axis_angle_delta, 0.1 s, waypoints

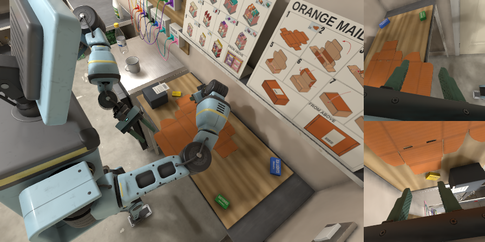R 629 -24 1024, 7 63 -77, -100 9 -1, 50. L 298 -89 1064, 30 -73 -61, -85 8 -51, 57. Base. Camera 194 -477 1713, 34 45 -83, 79 -61 -1

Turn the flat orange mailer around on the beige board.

right position: -0.1 0.2 -7.1; rotation: -0.05 -0.10 0.99 0.4
left position: 0.0 -0.1 -7.2; rotation: 0.19 0.98 0.03 0.2
base: 0.0 -0.1 0.0
